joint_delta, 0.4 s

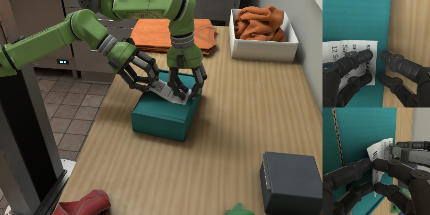R joints -46 -36 44 95 -19 -77 73, 472 -9 102, 81 -1 -58, 58 -1 81, 0, tips 18 -12 144, 18 3 142, -18 3 142, -18 -10 144. L joints -24 12 47 47 37 -120 -116, 576 -10 88, 15 -1 -99, 99 -1 15, 8, tips 18 12 146, 18 -13 147, -18 -13 147, -18 11 146. Torso joints 828. Base. Camera 709 -727 613, -22 75 -63, 96 28 0

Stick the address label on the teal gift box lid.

R455424517570515446538512t500494502i500509504m500507503r500496501 L501501491499494510494503t500500500i500497501m500497501r500500500 B500500500
